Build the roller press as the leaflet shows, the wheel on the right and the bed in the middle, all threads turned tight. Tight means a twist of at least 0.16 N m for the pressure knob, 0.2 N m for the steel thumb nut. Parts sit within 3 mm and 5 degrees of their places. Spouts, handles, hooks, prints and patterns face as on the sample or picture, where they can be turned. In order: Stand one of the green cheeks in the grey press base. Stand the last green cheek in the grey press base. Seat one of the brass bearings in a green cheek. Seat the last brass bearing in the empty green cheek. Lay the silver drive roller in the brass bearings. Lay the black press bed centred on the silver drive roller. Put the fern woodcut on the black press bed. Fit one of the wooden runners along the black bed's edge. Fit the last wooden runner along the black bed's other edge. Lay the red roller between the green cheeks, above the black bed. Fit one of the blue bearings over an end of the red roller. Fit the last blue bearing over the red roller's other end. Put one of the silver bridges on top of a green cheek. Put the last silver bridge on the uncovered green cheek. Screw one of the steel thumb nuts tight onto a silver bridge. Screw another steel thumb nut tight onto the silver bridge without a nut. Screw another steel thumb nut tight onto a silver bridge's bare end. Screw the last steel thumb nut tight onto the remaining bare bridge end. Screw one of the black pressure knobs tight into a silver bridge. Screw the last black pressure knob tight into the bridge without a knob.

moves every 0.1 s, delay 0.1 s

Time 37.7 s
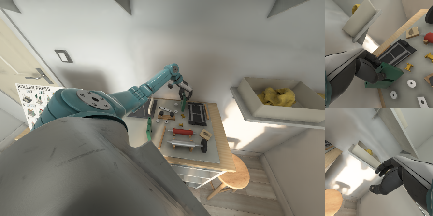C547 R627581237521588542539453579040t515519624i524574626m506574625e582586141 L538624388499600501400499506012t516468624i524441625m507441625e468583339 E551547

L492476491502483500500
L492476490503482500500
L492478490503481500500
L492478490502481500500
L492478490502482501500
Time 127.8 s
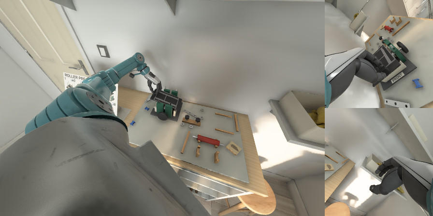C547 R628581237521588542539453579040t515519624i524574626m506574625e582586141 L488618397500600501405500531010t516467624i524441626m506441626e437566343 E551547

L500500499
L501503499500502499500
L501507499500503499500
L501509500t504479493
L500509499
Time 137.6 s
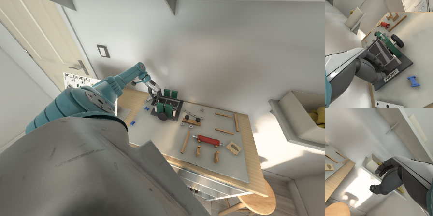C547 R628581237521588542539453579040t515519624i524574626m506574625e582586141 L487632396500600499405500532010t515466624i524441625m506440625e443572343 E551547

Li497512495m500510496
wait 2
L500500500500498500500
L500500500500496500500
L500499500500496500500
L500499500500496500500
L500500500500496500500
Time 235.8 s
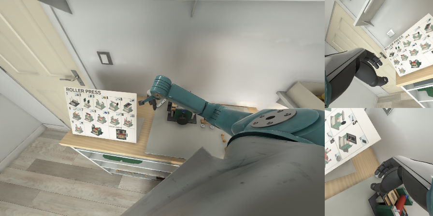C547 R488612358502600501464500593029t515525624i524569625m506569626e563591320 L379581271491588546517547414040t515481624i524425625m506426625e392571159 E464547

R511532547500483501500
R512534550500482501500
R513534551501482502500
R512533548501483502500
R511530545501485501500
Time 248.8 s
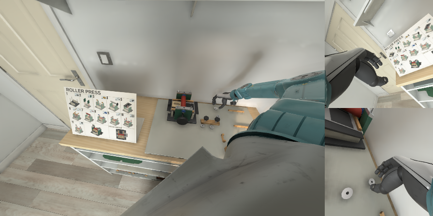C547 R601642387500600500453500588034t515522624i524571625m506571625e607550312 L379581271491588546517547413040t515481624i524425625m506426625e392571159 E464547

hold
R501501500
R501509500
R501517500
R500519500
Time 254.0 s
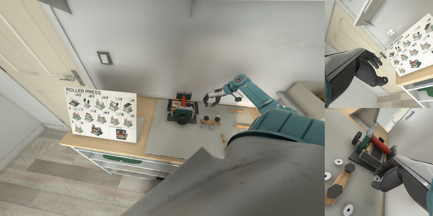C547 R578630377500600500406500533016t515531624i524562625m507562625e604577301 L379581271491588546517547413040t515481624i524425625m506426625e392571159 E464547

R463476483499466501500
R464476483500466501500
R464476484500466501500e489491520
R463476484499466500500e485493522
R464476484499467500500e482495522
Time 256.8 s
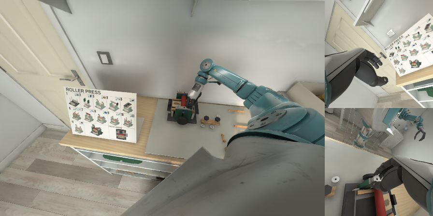C547 R544616361500600500430500429016t516531624i524562625m506561625e592569320 L379580271491588546517547413040t515481624i524425625m506426625e392571159 E464547

R500504500
R500500500
hold
hold
hold
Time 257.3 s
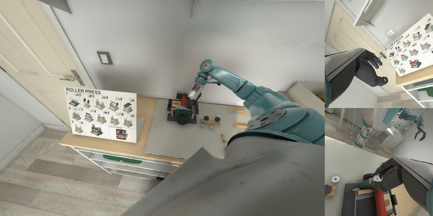C547 R544616361500600500430500429016t516531624i524562625m506561625e592569320 L379580271491588546517547413040t515481624i524425625m506426625e392571159 E464547

Rt500516495
hold
R500500500500501500500
R500500500500508500500
R500500499500518500500
R500500499500528500500
R500500499500534500500
R499500500500538500500e525494475
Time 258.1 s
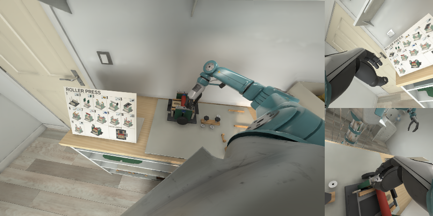C547 R544616360500600500415500448016t515531624i524561625m506561625e598566316 L379580271491588546517547413040t515481624i524425625m506426625e392571159 E464547

R499500500500540500500e520509470
R500501500500543501500
R500501500500546500500
R500500500500545500500
R500500500500529501500
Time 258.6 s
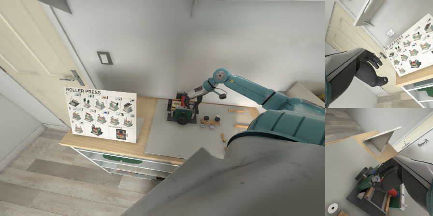C547 R544616361501600500404501528016t514530624i524561625m506561625e610569298 L379580271491588546517547414040t515481624i524425625m506426625e392571159 E464547

R500500500500511501500
hold
hold
R500500499t502512497i499494499m500495498
R500500497t501504499i500498499m500498499
R501501488500498500500t500499500i500501500m500501500
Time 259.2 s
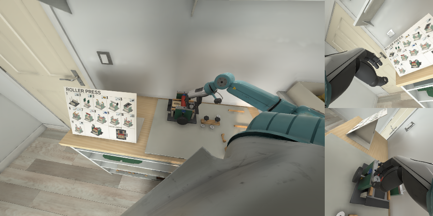C547 R544616360500600500411500545016t514530624i524561626m506562625e611570296 L379580271491588546517547413040t515481624i524425625m506426625e392571159 E464547

R503501482500495500500t500498500
R510501496499494500500t500497500i500502500m500499499
R516502518499494499500t500497500i500503500m500497498
R507502529499494499500i500503500
R494502525500494499500m500492497
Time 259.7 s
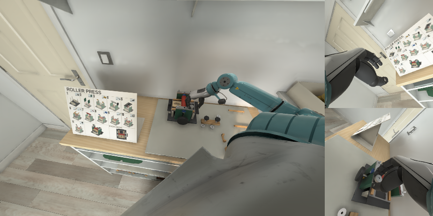C547 R547616360499600500407499538027t514528624i526568626m506571627e611570296 L379581271491588546517547414040t515481624i524425625m506426625e392571160 E464547

R483502504500494500500m500498499
R480500481500494500500m500501500
R490499470500494500500t501500500i499500500
R504500470500495500500
R516500488500495500500t508508500
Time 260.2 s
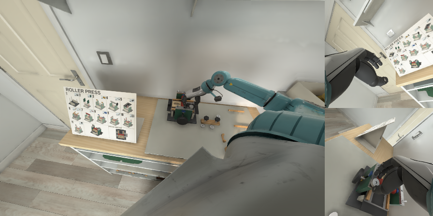C547 R541616359500600500404500527031t509520625i524566625m506566625e609567300 L379580271491588546517547413040t515481624i524425625m506426625e392571159 E464547

R522500510500494500500t503503500
R512501527499494500500t500501500
R501502534500494499500m500494499
R490500522500495499500m500492498
R482500501500495500500m500498500
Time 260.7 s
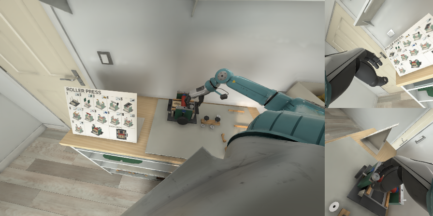C547 R546617364500600500401500516027t515527624i524570626m506568626e609566304 L379581271491588546517547414040t515481624i524425625m506426625e392571159 E464547

R484500478500495500500
R496499467501494500500
R510500472500494501500t506504500
R519500490500494501500t508509499
R517501514499494500500t503503500
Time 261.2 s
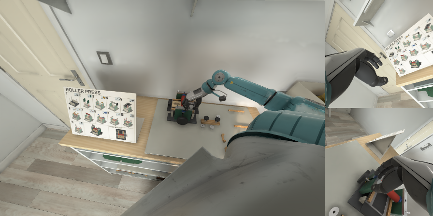C547 R543616356500600501400500506026t513525625i523566626m506566625e610566301 L379580271491588546517547413040t515481624i524425625m506426625e392571159 E464547

R508501531499494499500t500501500
R495500532500495499500t499499500
R485500521501495499500m499494498
R483500496501495500500
R488500475501495500500
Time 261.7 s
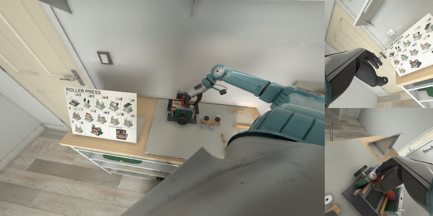C547 R543617365500600499400500495025t515527624i524567626m506566625e605561311 L379580271491588546517547413040t515481624i524425625m506426625e392571159 E464547

R503500468500494500500m500501500e512504482
R515500473499494500500t507505500
R519500495499495500500t508509499
R516501517499494500500t502504500
R505500526500495500500t500501500
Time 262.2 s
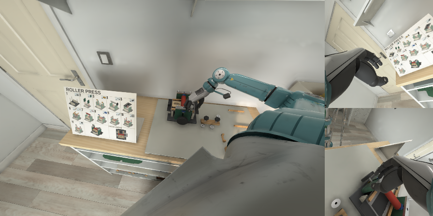C547 R546617356500600500401500485025t516527624i523566626m506567625e609562306 L379580271491588546517547414040t515481624i524425625m506426625e392571160 E464547

R496500526501497500500m500495499e485496522
R491501523501497500500t499499500m500492498e481512518
R486501510501496499500e485515511
R482500493500495499500i499494498m500499500e494507503
R490500478500495500500i500498500e507494495
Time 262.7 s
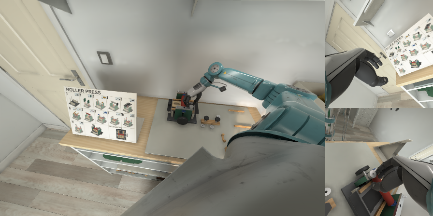C547 R542617365500600500403500475024t515527624i524567626m507566625e601563314 L379580271491588546517547413040t515481624i524425625m506426625e392571159 E464547

R503500470500495500500i501500500m500501500e516491485
R515500474499494500500i500501500e515497483
R521500488499494501500t508509499i500501500e509500489
R517500507500495500500e500498501
R505501520500496500500t501501500e490496514
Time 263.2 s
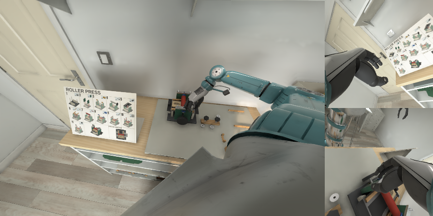C547 R546617356500600500406500467025t515526625i524566625m507566625e606561310 L379580271491588546517547414040t515481624i524425625m506426625e392571160 E464547

R497500526500496500500m500499500e482502520
R491500525500496499500
R482500517501496499500m499492498
R480500501501495499500i498493499m499496499
R490500480500495500500m500499500
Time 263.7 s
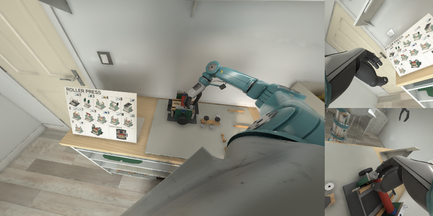C547 R543617365500600500409500459026t516527624i524569626m507566625e598565317 L379581271491588546517547413040t515481624i524425625m506426625e392571159 E464547

R505500470500494500500i500499500m500501501
R520500474500494500500
R522501487499494500500t507507499m500501500
R515500509500495500500
R504500524500495501500
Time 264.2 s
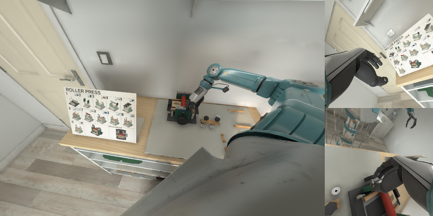C547 R546617356500600500414500450025t515526625i524566626m506566626e604557314 L379580271491588546517547414040t515481624i524425625m506426625e392571160 E464547

R489501527500495500500
R478501524500495499500t500500501m499493499
R477500507500495499500m499491498
R485500487500495500500i499494498m500497499
R504500473501494500500i500498500m500501500
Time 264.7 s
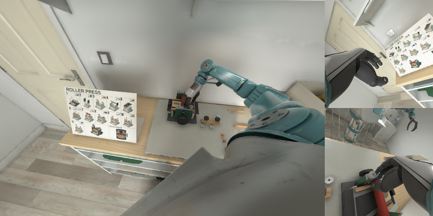C547 R541617364500600499419499441024t516528625i524567626m506566625e592567321 L379581271491588546517547413040t515481624i524425625m506426625e392571159 E464547

R521499473501494500500i499500500m500501500
R526500487499494500500t506504499i500501500m500501500
R519500506499494500500t507508498
R502501523500495500500t502502499
R484501528500495500500t499500500
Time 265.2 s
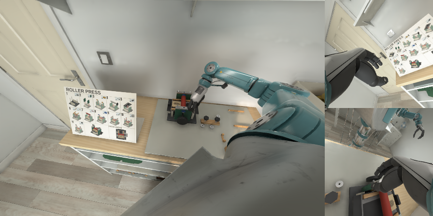C547 R548617358500600500426500433024t515527624i524566625m506566625e599562318 L379580271491588546517547414040t515481624i524425625m506426625e392571160 E464547

R474500519501495500500t499499500m499495499
R474500504501494499500m499492499
R491500484500494499500i499495499m500498499
R509500473500495500500m500499500
R524500479500495500500m500501500
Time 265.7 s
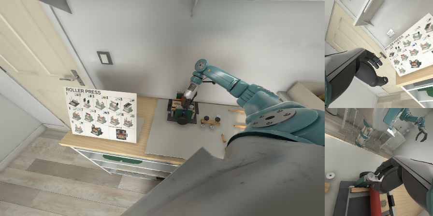C547 R540617361500600500434500425024t515527624i524567625m506566625e589569322 L379581271491588546517547413040t515481624i524425625m506426625e392571159 E464547

R529500491499494500500t507505500
R517500510500494500500t508509500
R499500524500494500500t502503500
R479501523499494500500t500501500e467509520
R470500515501495500500m499495499e472503518
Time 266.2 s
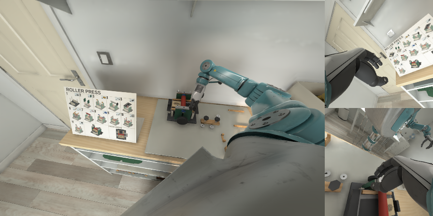C547 R548617361500600499442499418026t516528624i524566625m507571626e591567323 L379580271491588546517547414040t515481624i524425625m506426625e392571160 E464547

R486500501i499498500m499492498e496494506
R506500490501499500500i499496500m499491498e517487494
R512500489m499492498
Rm500498500
Rm500502500
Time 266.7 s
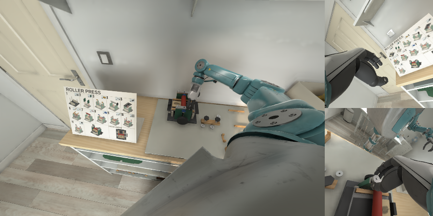C547 R544617361500600500447500415023t516527624i524566626m506564625e589564324 L379580271491588546517547413040t515481624i524425625m506426625e392571159 E464547

R499500500
Rt499501500i500501500
R500500499500501500500t499500500i500494500m500496500
R500500500500502500500
R500500500500503500500t500501500
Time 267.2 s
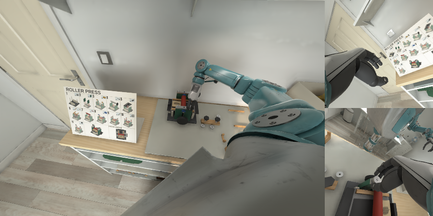C547 R544617360500600500446500416024t515526625i524565626m506565625e590564324 L379580271491588546517547413040t515481624i524425625m506426625e392571159 E464547

R500500500500505500500t501506499i499498499m500500499
R500500500500509500500t502520495i498492497m500494497
R500500500500513500500t504533487i497486494m499488494
R500500500500514500500t505537483i497482492m499485493
R499499500500512500500m499485493
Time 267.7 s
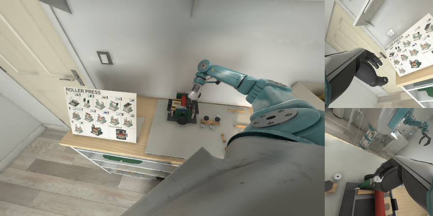C547 R544617360500600500435500424016t514529624i523560625m506562624e593562322 L379580271491588546517547413040t515481624i524425625m506426625e392571159 E464547

R498499500500516500500t503534484i498482492m499483492
R498499500500524500500t502533485i498483493
R499499500500530501500t501532486i497484494m500484493
R498499501501533501500t500529488i497490496m501485493
R498499502501533500500t499526489i497492497m502487494
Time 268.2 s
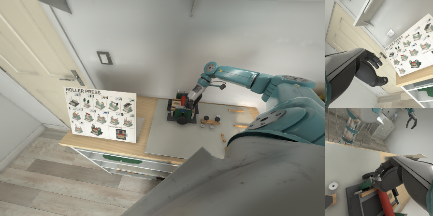C547 R544617360500600499412500452011t517533623i524555624m504561624e601554318 L379580271491588546517547414040t515481624i524425625m506426625e392571159 E464547

R499499502500533500500t498523491i498493497m501489495
R499499502500533501500t498520493i498494498m501490496
R499500502501533500500t497518494i498494498m500490496
R500500502501533500500t498517494i498495498
R500500502500533500500t498516494i498496498
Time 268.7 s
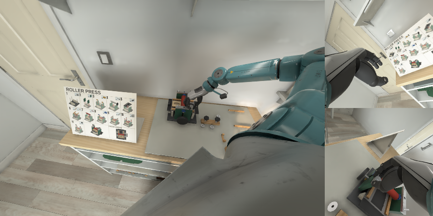C547 R544617360500600500401500511013t516532624i524556624m506563625e606531314 L379580271491588546517547414040t515481624i524425625m506426625e392571159 E464547

R501500503500526500500t499516495m500489496
R501499503500513500500t499518494i498494498m500487495
Rt500522492i498492498m500485494
Rt500523491i498492497m500485493
R501500502501500500500i498491497m500484493
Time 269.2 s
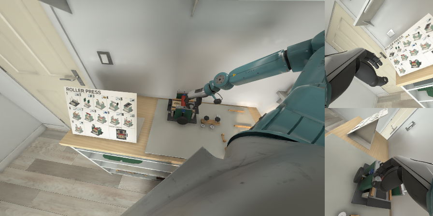C547 R544617360500600499411500545013t515532624i524557624m506563625e603520314 L379580271491588546517547414040t515481624i524425625m506426625e392571159 E464547

Rt499522492i498492497m500485494
Rt499521493
Rt499516495i499495498m500489496
Rt500505499i500498500m500496499
R502500500t500500499i500501500m500501500
R502500490500497499500t500499500
R505500484500494499500t500499499i499502499m500501499
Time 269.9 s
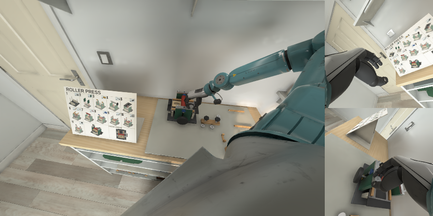C547 R544617360499600500411500545015t515531624i525557625m506564625e603520314 L379580271491588546517547413040t515481624i524425625m506426625e392571159 E464547

R511501498500493500500t500497500i500503500m500500499
R515501518500493500500
R506502528500493500500
R494502527500493499500m499492497
R485502507500494499500i497492498e499519506
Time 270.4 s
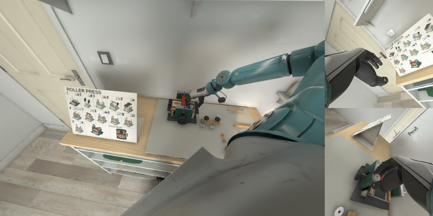C547 R546616363499600500406499535025t515529624i527568626m506569626e606526313 L379580271491588547517547414040t515481624i524425625m506426625e392571160 E464547

R482501482500494499500i498497499m500498500e499501501
R491499469501493500500i499503500m500500501
R504500468499493500500i500504500
R515499488500494500500t508508499
R522500511500493500500t502502500i500502500
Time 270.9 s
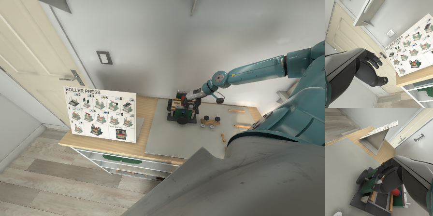C547 R542616356500600500403500523023t514526624i523563625m506566625e606526313 L379580271491588546517547414040t515481624i524425625m506426625e392571159 E464547

R513501528500493501500m501500500
R501501535500494500500t499499501i500501501
R489501522500495499500m500491497
R482501501500494499500m500497499
R486500478501494500500m500500501
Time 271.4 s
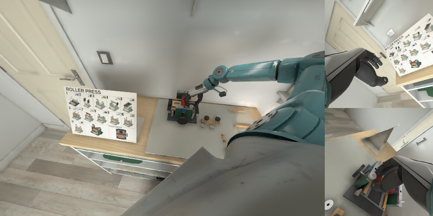C547 R544617365500600499401500512024t515527624i524567626m507566625e606537314 L379580271491588546517547413040t515481624i524425625m506426625e392571159 E464547

R497499466500494500500m500501501
R510500472499494500500
R518500491500494500500t507508499i500501500
R517500516500493500500t502503500
R508501529499493500500t500501500
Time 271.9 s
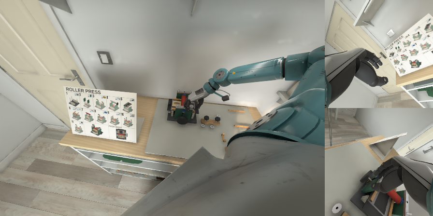C547 R546616356500600500400500499024t516528624i524566626m507567626e607532313 L379580271491588546517547414040t515481624i524425625m506426625e392571160 E464547

R498501519t499499500
R492501501m498493498
R493500494i499496499m499495498
Rm500498499
R499500499m500501500
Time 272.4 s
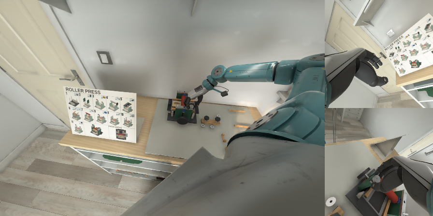C547 R544617361500600500400500494024t515527624i524567626m506565625e606538314 L379580271491588546517547413040t515481624i524425625m506426625e392571159 E464547

hold
hold
R500500500500501500500t500505500i500495500m500496500
R500500500500502500500
R500500500500504500500t500502500i500495500m500496500
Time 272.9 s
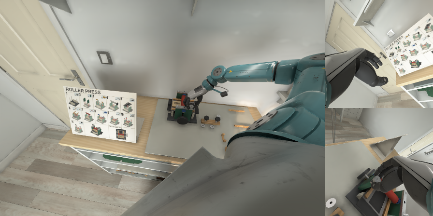C547 R544617360500600500400500495020t515529625i524564625m506564625e606537314 L379580271491588546517547413040t515481624i524425625m506426625e392571159 E464547

R500500500500507500500t500507498i500498499m500498499
R500500500500511500500t502521493i499492497m500492496
R500500500500515500500t504533486i498487494m499486493
R500500500500521500500t505534484i497486494m499484492
R500500501501526500500t505534484i497486494m499482492
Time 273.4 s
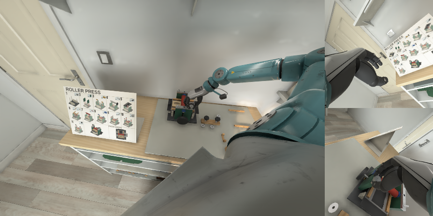C547 R544617360500600499401500514014t514532624i524559624m506564625e606532313 L379580271491588546517547413040t515481624i524425625m506426625e392571159 E464547

R500499501501528500500e495473499
R501499502500528500500t506533485i498486495
R501499502500528500500t507531486i498487495m499482492
R500499501500526500500t507528488i498488496m499483492
R499500501500516500500t507525490i497489496m500484493e467472515
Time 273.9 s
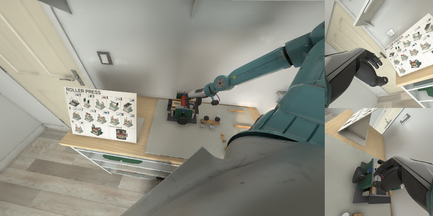C547 R544617360500600500420500560013t512534623i525560624m505564625e600516316 L379580271491588546517547413040t515481624i524425625m506426625e392571159 E464547

Rt509522492i497491497m501485494
Rt510521492i497492497m501487494
Rt510520493i498493498
Rt510519493m499488495
Rt505510498i499496499m500494498
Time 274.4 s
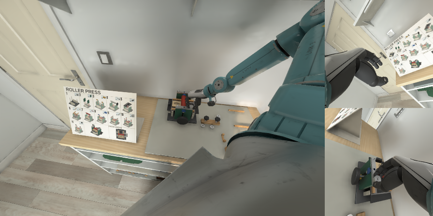C547 R544617360500600500426500567014t512533624i524559625m506564625e592509319 L379580271491588546517547413040t515481624i524425625m506426625e392571159 E464547

R500500501500498500500t499500500i499500500m500500501
R500500501500493500500t499500500i500501500m500501500
R501500500500488500500t500500499i500502500m500502500
R501500500500483500500t500499499i500502499m500503499e529528486
R501500500500478500500t500498500i500502500m500503500
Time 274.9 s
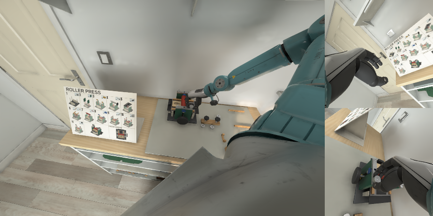C547 R544617360500600500418500557019t511530624i525562625m506566626e598513317 L379580271491588546517547413040t515481624i524425625m506426625e392571159 E464547

R500500500500471500500t502494500i499505500m500505500
R499501500500464500500t503495500i499506500m500502500
R499500500500458500500t503497500i499504500m500499500
R500500500500454500500
R500500499500455500500t501500501
